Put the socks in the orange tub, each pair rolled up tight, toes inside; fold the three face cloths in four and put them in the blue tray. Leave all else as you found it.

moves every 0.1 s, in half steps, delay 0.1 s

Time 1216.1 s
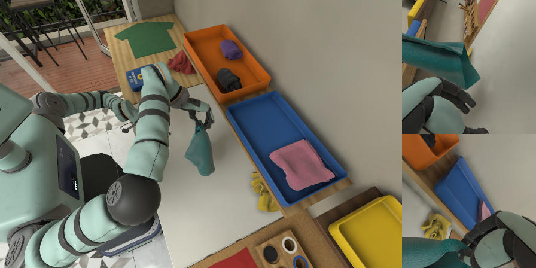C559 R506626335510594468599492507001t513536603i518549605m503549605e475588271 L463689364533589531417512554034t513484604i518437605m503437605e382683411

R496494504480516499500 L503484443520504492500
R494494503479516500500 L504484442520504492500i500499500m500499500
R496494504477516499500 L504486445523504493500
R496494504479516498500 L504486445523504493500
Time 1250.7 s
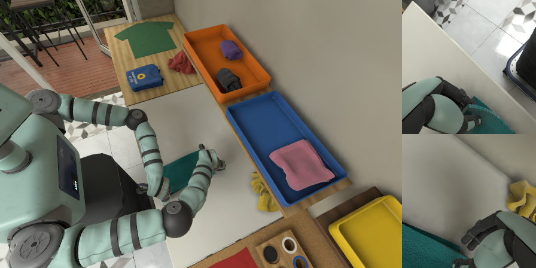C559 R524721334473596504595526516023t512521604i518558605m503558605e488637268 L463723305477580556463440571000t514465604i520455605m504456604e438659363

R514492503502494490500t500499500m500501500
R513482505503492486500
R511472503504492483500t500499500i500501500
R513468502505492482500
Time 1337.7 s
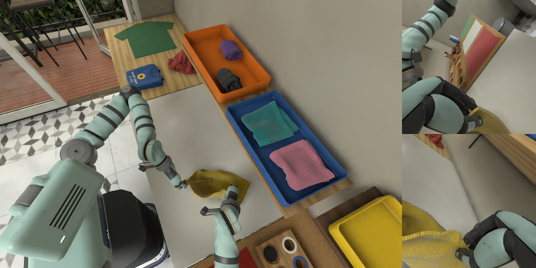C559 R535692296506599513541486590000t516535603i517549605m503547604e513666197 L486692307531595508441513580000t514466604i520452605m504454604e429653390

hold
R497496500
R496488498 L497490500
R496472498e494474503 L496474498e494482497
R496454498e489456502 L496458498501500499500e488464492
R494442497501500499500e484448504 L494446497e483454491
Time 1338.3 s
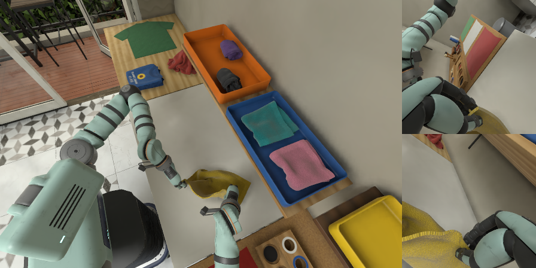C559 R535690296506599513541486590000t516535603i517549605m503547604e513663197 L486690307530595508441513580000t514466604i520452605m504454604e429651390

R493444498e486450505 L494446497e485454492
R497454500e487456506 L499452499e486458491
R501460501e487460506 L500460500500500500500e488462492
R501460501e487460506 L501460501e488460492
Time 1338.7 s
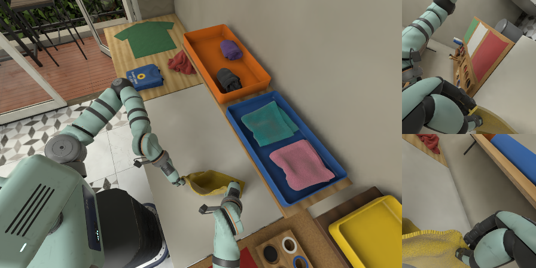C559 R534678295507599513541485590000t516535603i517549605m503547604e509651197 L485678307531595508441513580000t514466604i520452605m504454604e425640388

R499460499e487462506 L500460500e488462492
R499460499e487462506 L497460500e488462492
R499464499e488464508 L497464500e489464494
R499476501e488472508 L499476499499500501500e492474494
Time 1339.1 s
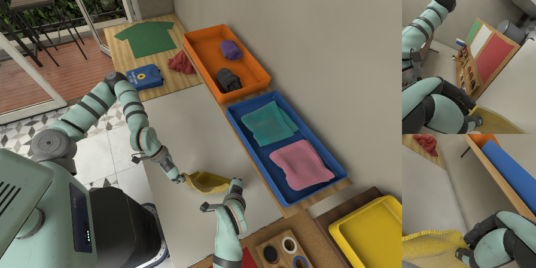C559 R535669295506599513541485590000t516535603i517549605m503547604e506642197 L486670307531595508441513580000t514466604i520452605m504454604e423631386

R500492500499500501500e493488507 Le496490496
R500500500 L500498500
hold
hold
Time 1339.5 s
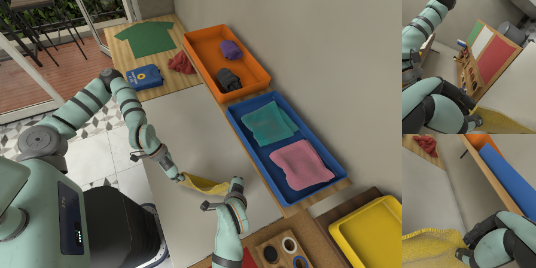C559 R535667296506599512541486590000t516535603i517549605m503547604e505638198 L486667307531595507441513580000t514466604i520452605m504454604e421628385

hold
hold
hold
hold
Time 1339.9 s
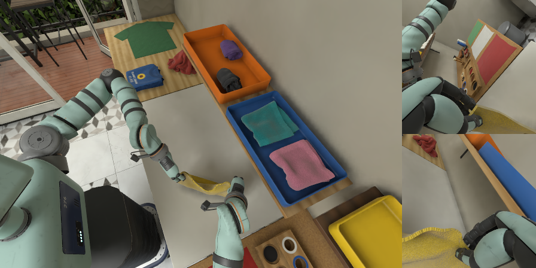C559 R535667296506599512541486590000t516535603i517549605m503547604e505638198 L486667307531595507441513580000t514466604i520452605m504454604e421628386

hold
R488478514497490500500 L481480491503504503500
R478458526494478503500 L463462480503506506500
R473450530494472503500 L454456474502508509500
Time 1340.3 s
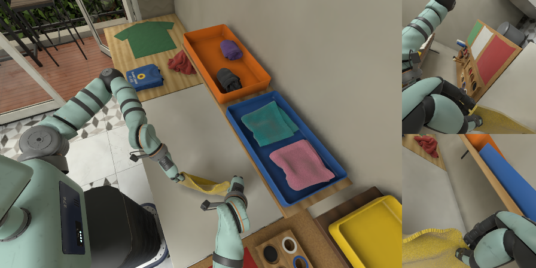C559 R534666297505599512538487591000t516535603i517549605m503547604e505638200 L485666307530595508442512581000t515466604i520452605m504454604e421626385

R474452531493472501500 L453458475504508507500
R474452531493472501500 L456458475504508507500
R474454531493474501500 L459458475502508509500
R476460530494474500500 L469460474501508507500
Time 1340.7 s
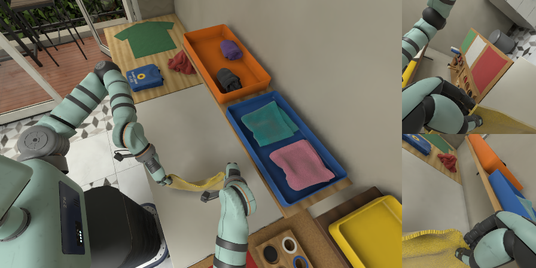C559 R529656304501600507518493598000t516535603i517549605m503546604e506632209 L475657302525596509446506584000t515466604i520452605m504454604e421617384

R479466530496476498500 L477462475503508506500
R480470529497476497500 L483462475503506506500
R479470527496476496500 L483462475503506506500
R479470527496476496500 L484464474501506504500
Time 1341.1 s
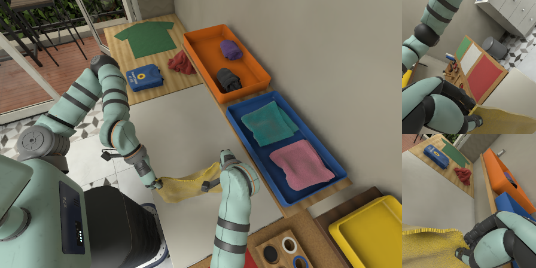C559 R525649310501600503499497600000t517535603i517549605m503546604e506627219 L469649297521597509450502587000t515466604i520452605m504454604e423610381

R480472526497478497500i499485494 L484466477501506504500
R487482515499486499500 L489478485
hold
R499496499i501485494
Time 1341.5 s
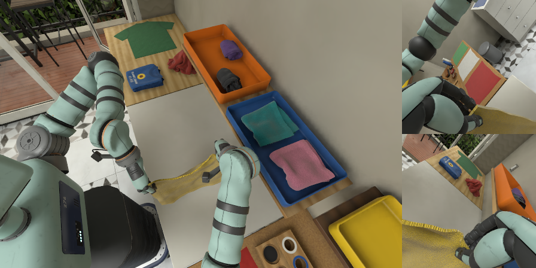C559 R521644316503600501484499599000t516535603i516549605m503545604e505624227 L467643292519598510454500589000t515466604i520452605m504454604e425604378

hold
Rm501496498
hold
Rt498516493
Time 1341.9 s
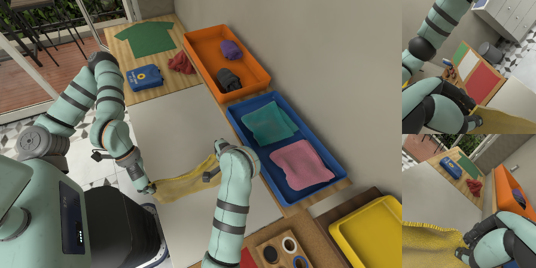C559 R521644316503600501484499599000t517535603i518549605m503546604e505624227 L467643292518598510454500589000t515466604i520452605m504454604e425604378

Rm500496498
R500496497
hold
hold
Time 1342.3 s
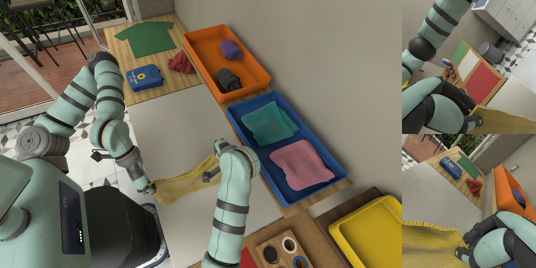C559 R522644316503600501484499599000t517535603i518549605m504546604e505624227 L467643292518598510454500589000t515466604i520452605m504454604e425604378

hold
hold
hold
hold
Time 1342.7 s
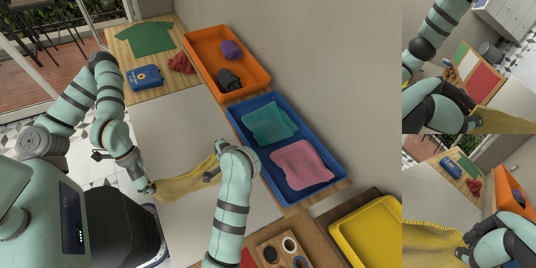C559 R522644316503600501484499599000t517535603i518549605m504546604e505624227 L467643292518598510454500589000t515466604i520452605m504454604e425604378

hold
hold
hold
hold
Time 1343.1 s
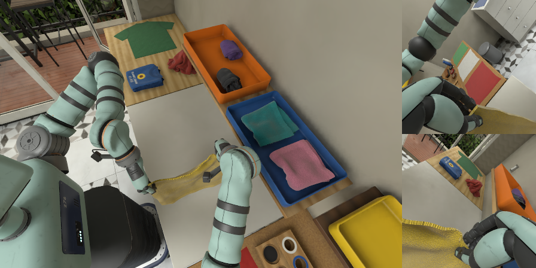C559 R522644316503600501484499599000t517535603i518549605m504546604e505624227 L467643292518598510454500589000t515466604i520452605m504454604e425604378

hold
hold
hold
hold
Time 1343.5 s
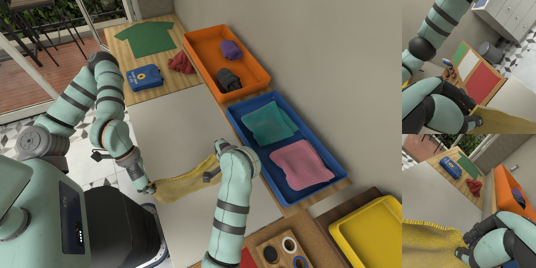C559 R522644316503600501484499599000t517535603i518549605m504546604e505624227 L467643292518598510454500589000t515466604i520452605m504454604e425604378

hold
hold
hold
hold
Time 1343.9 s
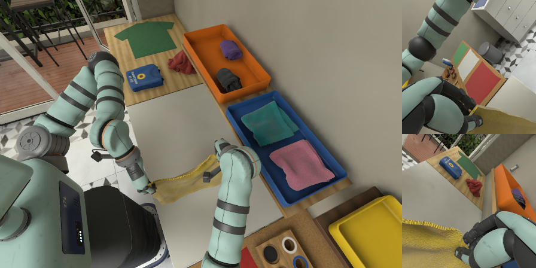C559 R522644316503600501484499599000t517535603i518549605m504546604e505624227 L467643292518598510454500589000t515466604i520452605m504454604e425604378

L499498499
hold
hold
hold
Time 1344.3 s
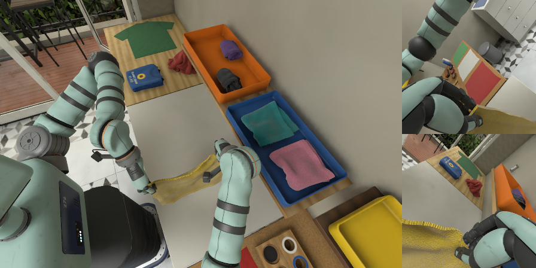C559 R522644316503600501484499599000t517535603i518549605m504546604e505624227 L467643292518598510454500589000t515466604i520452605m504454604e425604378

hold
hold
hold
hold
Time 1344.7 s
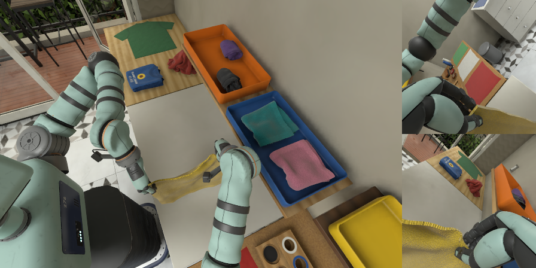C559 R522644316503600501484499599000t517535603i518549605m504546604e505624227 L467643292518598510454500589000t515466604i520452605m504454604e425604378

R496510501 L499512499500502503500
R496522501499498499500 L499526499498502504500
R496526501499496499500 L499532499497502506500
R494526503500496500500 L499530499497502506500
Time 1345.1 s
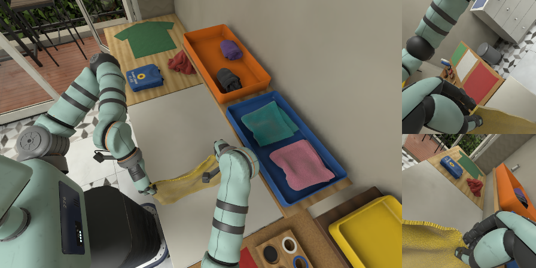C559 R521647316504600501483500599000t517535603i518549605m504546604e505626227 L467646292517598509455500589000t515466604i520452605m504454604e426607378

R494526503 L499530499498502504500
R496526501500498500500 L499530496498502504500
R499522493 L499526490
R502520485 L503522486
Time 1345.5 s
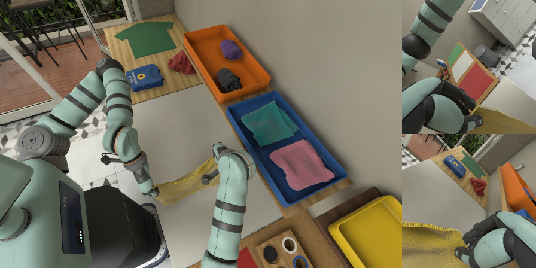C559 R521653317503600501481500598000t517535603i518549605m504546604e505630227 L467654292513599507456500590000t515466604i520452605m504454604e428612379

R505520482 L504520483
R507518480 L505520482
R508516476 L508516476
R511512468 L510514469
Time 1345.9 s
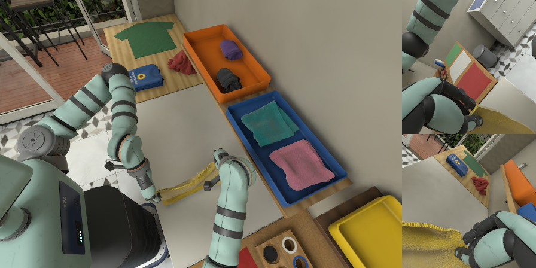C559 R522658313503600501481500598000t518535603i518549605m504546604e505633224 L468659289513599507456499590000t515466604i520452605m504454604e432615377

R513510464 L513512467
R513510464 L513512464
R513512464 L512510465
R513512464 L513512467
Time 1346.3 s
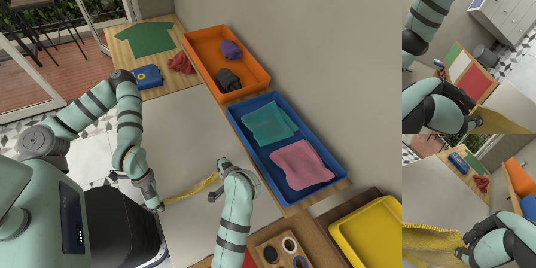C559 R525662306503600501481500598000t518535603i518549605m504546604e506636217 L471663282512599507456499590000t515466604i520452605m504454604e438617371

R513518461 L514518462
R516524458 L515524460
R518526457 L516528458
R516526455 L516528458
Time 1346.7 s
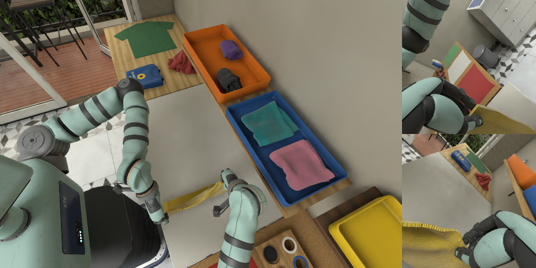C559 R529666298503600501481500598000t518535603i518549605m504546604e506639210 L475667274512599507456499590000t515466604i520452605m504454604e445620364

R515526457 L515526460
R516528458 L515528460
R516530458 L515530460
R515532460 L515534460
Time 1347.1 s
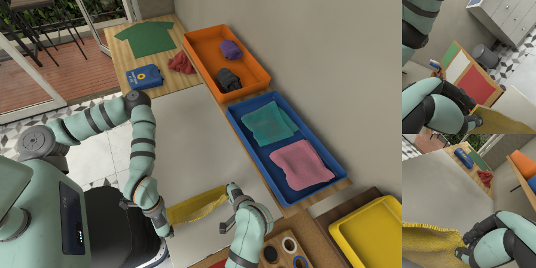C559 R533673288503600501481500598000t518535603i518549605m504546604e505643202 L479674264512599507456499590000t515466604i520452605m504454604e451625355

R515534460 L513534461
R516534461 L514534462
R516534461 L514534462
R516534461499500499500 L514534462
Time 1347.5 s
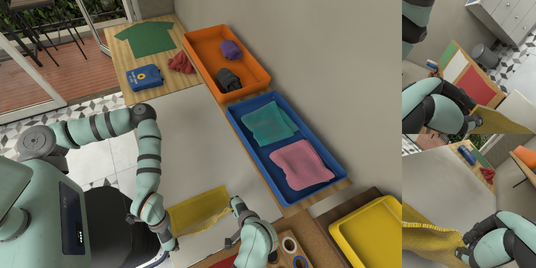C559 R537681279503600501481500598000t518535603i518549605m504546604e503648196 L483682255512599507456499590000t515466604i520452605m504454604e455631346

R511530468 L511530468
R508526473 L508528473
R508526476 L507526478
R508526476 L507526478
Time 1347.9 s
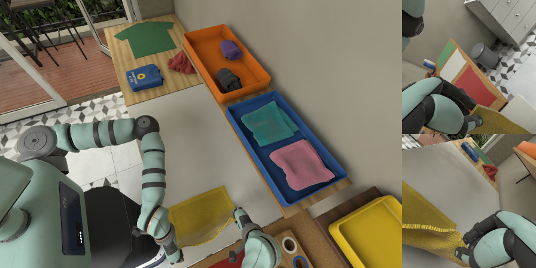C559 R540689271504600501481500598000t518535603i518549605m504546604e501651192 L486690248512599507456499590000t515466604i520452605m504454604e458637338

R507526478 L510526478
R507524478 L508524479
R503512486 L502512487
L497502497
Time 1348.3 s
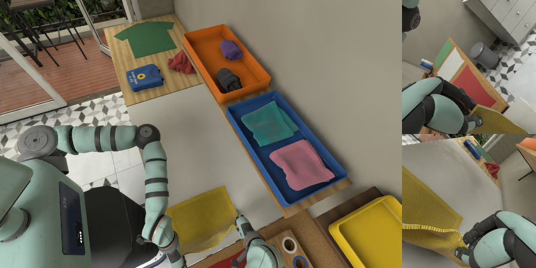C559 R542695266504600501481500598000t518535603i518549605m504546604e500654189 L488696243512599507456499590000t515466604i520452605m504454604e458642332

hold
hold
hold
hold
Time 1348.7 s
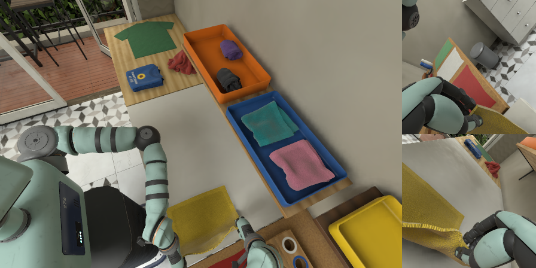C559 R543696266504600500481500598000t518535603i518549605m504546604e499654189 L488697242513599507456499590000t515466604i520452605m504454604e458642332

R497496503
hold
hold
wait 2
R491502519493500498500 L490500522490502501500
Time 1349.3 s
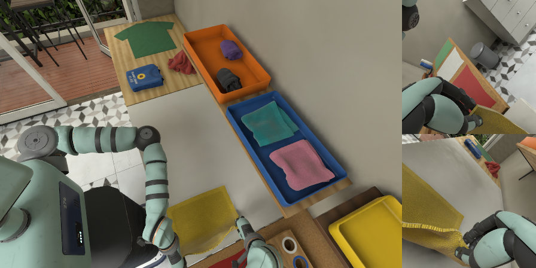C559 R543696266504600500481500598000t518535603i518549605m504546604e499654189 L488697242513599507456499590000t515466604i520452605m504454604e458642332

R484506539487502498500 L482502543480502502500
R481506547486502497500 L479504554474502502500
R479506546486502497500 L478506556474504502500
R479506546485502498500 L479506551476504503500
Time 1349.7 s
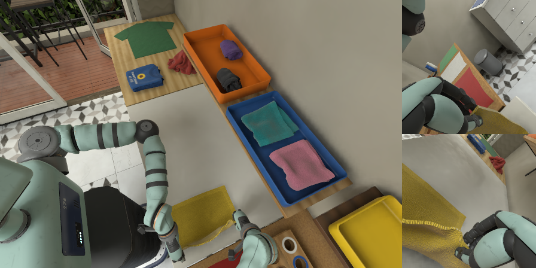C559 R541697272505600493482508598000t517535603i518549605m504546604e501654195 L486698249512599494457510590000t515466604i520452605m504454604e454648344

R481506542485504498500 L479506549477504502500
R481514542486504497500 L479514546480504499500
R480520543486502494500 L478522544485502495500
R478522544485502495500 L478526544486500494500
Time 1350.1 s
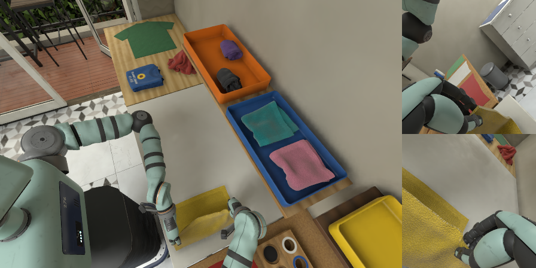C559 R537700281506598482484519597000t517535603i518549605m504546604e503653205 L482700260511597477460525588000t515466604i520452605m504454604e444655359

R477524543486502497500 L477526543486500494500
R478524544486502497500 L477526543483500494500
R480524543485502495500 L478526541485500492500
R481524536487502495500 L481526536487500495500
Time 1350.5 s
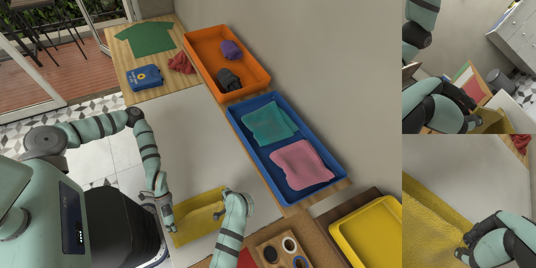C559 R533706291509595470486531594000t517535603i518549605m504545604e503653217 L477706269515593466461537584000t515466604i520452605m504454604e432662369

R483524529490502495500 L484524530490500495500
R486524526492504497500 L486524526490500495500
R486524526490502498500 L486526523490500495500
R485522528489502497500 L485526525492500497500
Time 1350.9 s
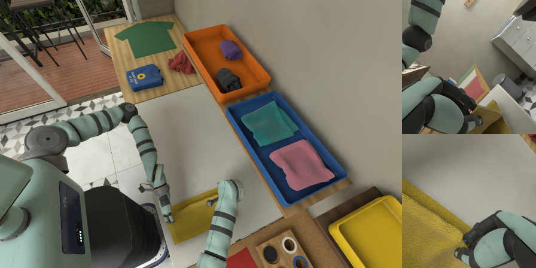C559 R530712298510592462489539591000t517535603i518548605m504545604e501654227 L474712276519589458463546581000t515466604i520452605m504454604e425663375

R486522526490502495500 L485524525492502497500
R489520521492502497500t498517492 L488520519492500497500
R491518514494502497500 L492518512493500495500e513480499
R491516511494502497500 L492516510494500497500
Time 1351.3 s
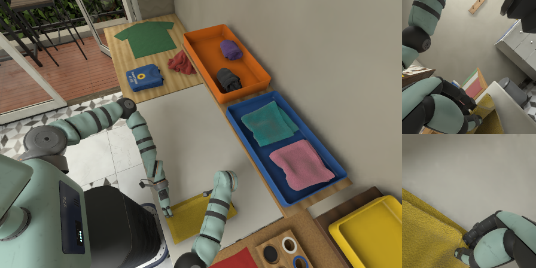C559 R527718303511588454492547588000t517534603i518548605m504545604e497655237 L472718282522585452464553577000t515465604i520452605m504454604e424659377

R491514511496502498500 L492516510494500497500
R492516512496502498500 L491516511493500498500
R494514511494502497500 L492516512494500497500
R494506505
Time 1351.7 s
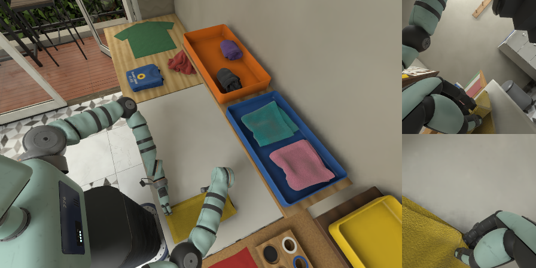C559 R526722306512586451494550586000t517534603i518548605m504545603e494657244 L471722284524582448465557574000t515465604i520452605m504454604e426657377

R497500500 L497500500499500499500
hold
hold
R497496497
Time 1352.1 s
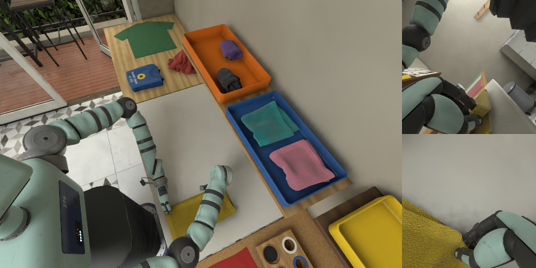C559 R526723307512585449495552586000t517534603i518548605m504545603e493657246 L470723285525581446466559573000t515465604i520452605m504454604e425658377

hold
R499496499 L499498501
R500496503 L501498507
R500496503 L502496509
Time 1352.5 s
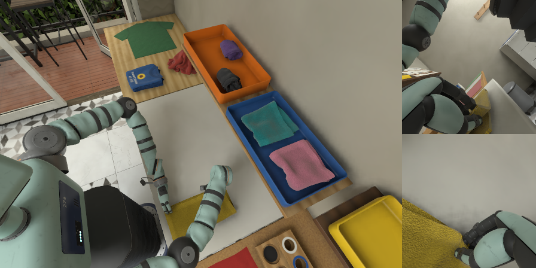C559 R526723308512585449495551586000t517534603i518548605m504545603e493657246 L471723286525581446466559573000t515465604i520452605m504454604e425658377

R499496501
hold
L499498499
hold
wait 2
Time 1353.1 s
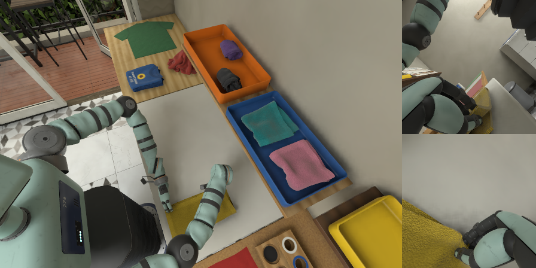C559 R526723308512585449495551586000t517534603i518548605m504545603e492656247 L471723287525581446466559573000t515465604i520452605m504454604e426656377

R497496494
hold
hold
hold
R499496499503502500500t498515494i498487495m500497499 L499496496t500483493i497513495
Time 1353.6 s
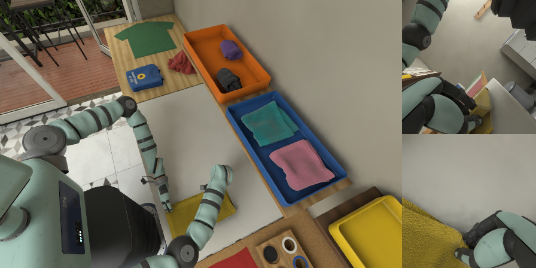C559 R526723308512585449495551586000t517534603i518548605m504545603e492657247 L471723287525581446466559573000t515465604i520452605m504454604e426656377

R499494499506506500500t497507497i499493497m500501500 L500496494t499492497i498507497m500501499
R499494499507506502500t496496500i500501499m500505501 L500494494t498503500i498500499m500497500
R500494500507506502500t496494501i500502500m500506502 L500494494t499506501i500499500m500496501
R500494500507506502500t496490501i500506500m500508501 L500494494t499510501i500496500m500494501
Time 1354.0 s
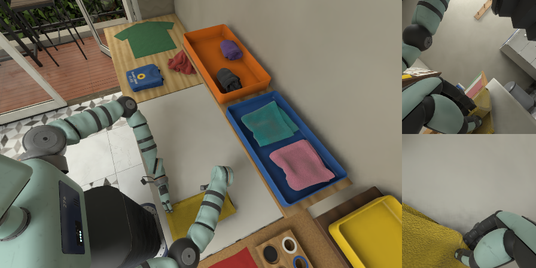C559 R526723308510587452497548588004t515532603i518549605m504548604e493657245 L471723286525581446466559573003t514467604i518451605m504451605e426656377

R497494500507506502500t497491501m500505501 L500494494t499508501m500496501
R497494500507506502500t499493500i500505500m500505500 Lt500506500i500495500m500496500
R499494501507506502500t500497500 Lt500501500i500498500m500499500
R500494506508504500500 L494494505t500502500i500497500m500497500
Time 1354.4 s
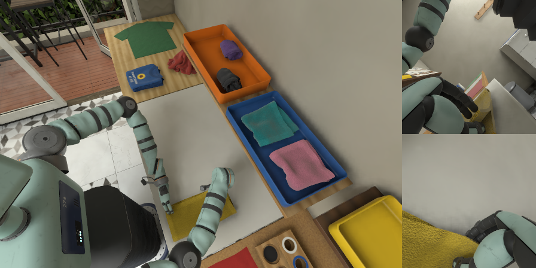C559 R526722309506590457501543590019t512523604i518555605m504555605e494657243 L472722286525581446466559573017t513476605i518446605m504446605e426657377

R498494510510506499500t500499500i500501500m500501500 L489492515
R498496513510506499500 L488494519t500502500i500498500m500497500
R499496514511506501500i500501500m500501500 L489494521t500502500i500498500
R499496514513506499500 L489488521t500502500i500498500m500498500
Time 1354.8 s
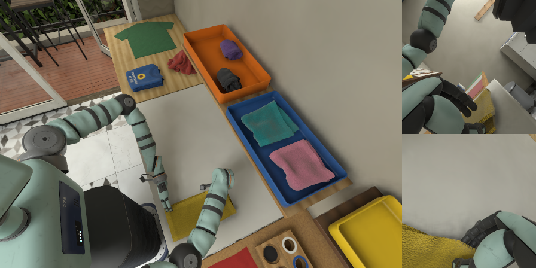C559 R527722312505593463505537593021t512522604i518556605m504556605e494658242 L470722289525581446466559573021t513477605i518444605m504444606e425655379

R499494511513506499500t500499500i500501500m500501500 L491480517t500502500i500498500
R498492515514508498500m500501500 L489478515t500502500m500498500
R499490520517508498500i500501500m500501500 L491480514
R499488523517508498500e502498496 L494486508
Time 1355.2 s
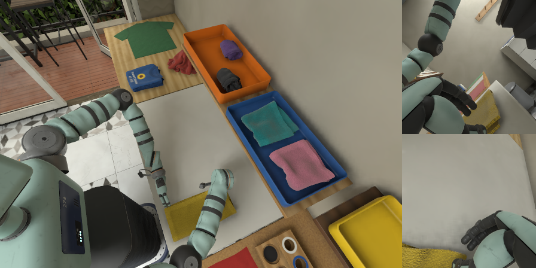C559 R527721316504596472510527596023t512521604i518557605m504557605e494659241 L468718294525581446466559573025t513479605i518442605m504442606e423650382

R499488520517510498500t500499500i500501500m500501500e503498494
R499480514520512498500i500501500
R500470508520512498500t500498500i500501500m500501500
R500466506518514499500i500501500
